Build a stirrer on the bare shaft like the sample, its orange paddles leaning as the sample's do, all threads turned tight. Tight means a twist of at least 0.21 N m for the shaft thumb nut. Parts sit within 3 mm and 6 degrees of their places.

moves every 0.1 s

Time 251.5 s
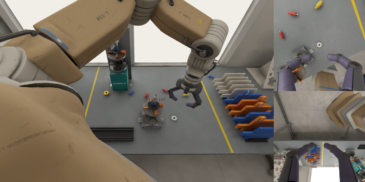C550 R610577230501597525400500505024t500479646i500520647e611515160 L545622331500600500586500449039t500528630i500473631e497525336 E548550

hold
hold
hold
hold
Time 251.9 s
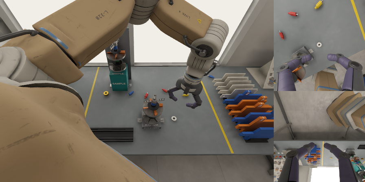C550 R609577229502597526400500505024t500479646i500520647e611515159 L545621330500600500586500449039t500528630i500473631e497525336 E548550

hold
hold
hold
L498500499
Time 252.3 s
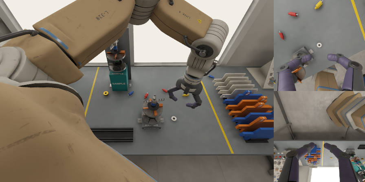C550 R609577229501597526400500505024t500479646i500520647e611515159 L545622330500600500586500449039t500528630i500473631e497525336 E548550

L498510500
L498523501
L498535501
L498542501
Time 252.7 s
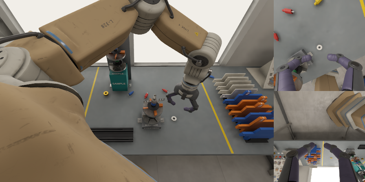C550 R609577229501597526400500505024t500479646i500520647e611515159 L545633331499600500586501449039t500528630i500473631e499531336 E548550

L498540500
L498530500
L498516500500499499500
hold
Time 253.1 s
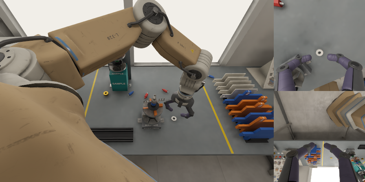C550 R609577229501597526400500505024t500479646i500520647e611515159 L545644331500600500586500450039t500528630i500473631e501540335 E548550

L498499500
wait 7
L498499500
hold
hold
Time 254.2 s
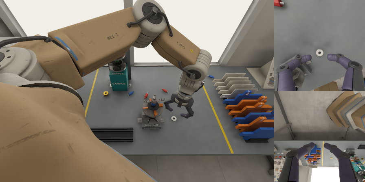C550 R609577229501597526400500505024t500479646i500520647e611515159 L545644331500600500587500450039t500528630i500473631e501540335 E548550

L495512496
L494524492
L495527493
L497521497
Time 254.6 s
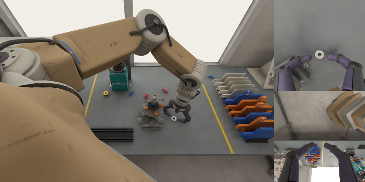C550 R609577229501597526400500505024t500479646i500520647e611515159 L543653328500600500587500450039t500528630i500473631e502546334 E548550

L498512500
hold
hold
hold
Lt500495500i500505500
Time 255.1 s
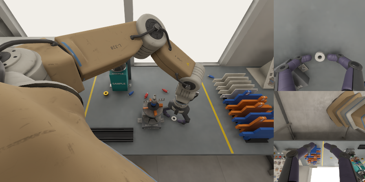C550 R609577229501597526400500505024t500479646i500520647e611515159 L543655328500600500587500450039t500528630i500473630e502549333 E548550

hold
hold
Lt500498500i500505500
Lt500498500i500505500
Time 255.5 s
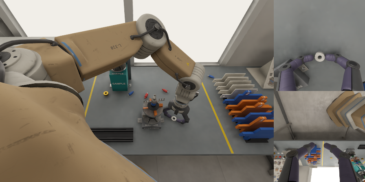C550 R609577229501597526400500505024t500479646i500520647e611515159 L543655328500600500587500450029t500523630i500478630e502549333 E548550

Lt500498500
Lt500497500i500505500
Lt500496500i500505500
Lt500499500i500502500
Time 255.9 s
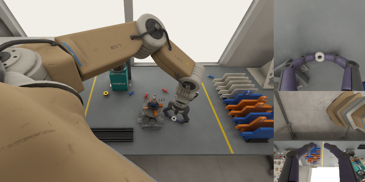C550 R609577229501597526400500505024t500479646i500520647e611515159 L543655328500600500587500450021t500520630i500483631e502549334 E548550

Lt500499499i500503498
Lt500496497i500507496
Lt500494496i500511494
L498493500500502500500i500510495
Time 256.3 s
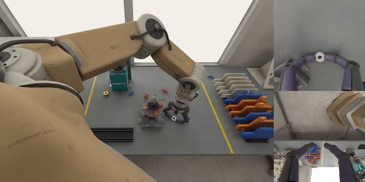C550 R609577229501597526400500505024t500479646i500520647e611515159 L543655328500600500586500450020t500520629i500484630e502549333 E548550

L498482499500505500500t500493497i500511495
L497466499500511500500
L495451499500519500500
L491442498500525500500
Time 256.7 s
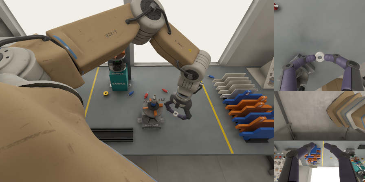C550 R609577229501597526400500505024t500479646i500520647e611515159 L542640328500600500574500433019t500520629i500484630e500539336 E548550

L488437498500527500500
L485438498500526501500
L482437497499526501500
L476438497499525501500
